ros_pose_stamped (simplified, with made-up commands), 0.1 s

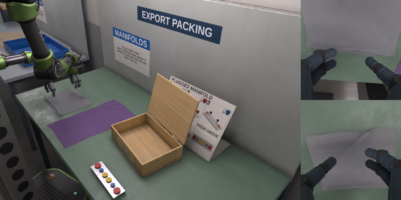R 465 60 106, 0 0 -100, -26 -96 0, 52, tips 0 -35 145, 12 34 146, -12 34 146. L 309 103 105, 0 0 -100, -26 -96 0, 52, tips 0 35 145, 12 -34 146, -12 -34 147. Base. Camera -427 -1126 871, 71 46 -54, 55 -84 1
right_pose: {position: {x: 0.4650, y: 0.0603, z: 0.1061}, orientation: {x: 0.991, y: -0.134, z: 0.002, w: 0.000}}
right_gripper: {position: 0.0518}
right_thumb: {thumb_x: 0.0000, thumb_y: -0.0352, thumb_z: 0.1452}
right_index: {index_x: 0.0115, index_y: 0.0337, index_z: 0.1464}
right_middle: {middle_x: -0.0115, middle_y: 0.0337, middle_z: 0.1464}
left_pose: {position: {x: 0.3088, y: 0.1032, z: 0.1053}, orientation: {x: -0.991, y: 0.133, z: 0.002, w: 0.002}}
left_gripper: {position: 0.0516}
left_thumb: {thumb_x: 0.0000, thumb_y: 0.0349, thumb_z: 0.1454}
left_index: {index_x: 0.0115, index_y: -0.0337, index_z: 0.1464}
left_middle: {middle_x: -0.0115, middle_y: -0.0338, middle_z: 0.1466}
base: {forward: 0.0000, left: 0.0000, turn_left: 0.000}

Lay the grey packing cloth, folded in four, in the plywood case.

right_pose: {position: {x: 0.4656, y: 0.0593, z: 0.0935}, orientation: {x: 0.991, y: -0.133, z: 0.002, w: 0.000}}
right_gripper: {position: 0.0521}
right_thumb: {thumb_x: 0.0000, thumb_y: -0.0354, thumb_z: 0.1452}
right_index: {index_x: 0.0115, index_y: 0.0338, index_z: 0.1464}
right_middle: {middle_x: -0.0115, middle_y: 0.0341, middle_z: 0.1463}
left_pose: {position: {x: 0.3089, y: 0.1030, z: 0.0928}, orientation: {x: -0.990, y: 0.138, z: 0.003, w: 0.002}}
left_gripper: {position: 0.0521}
left_thumb: {thumb_x: 0.0000, thumb_y: 0.0347, thumb_z: 0.1453}
left_index: {index_x: 0.0115, index_y: -0.0340, index_z: 0.1463}
left_middle: {middle_x: -0.0115, middle_y: -0.0339, middle_z: 0.1465}
base: {forward: 0.0000, left: 0.0002, turn_left: 0.000}
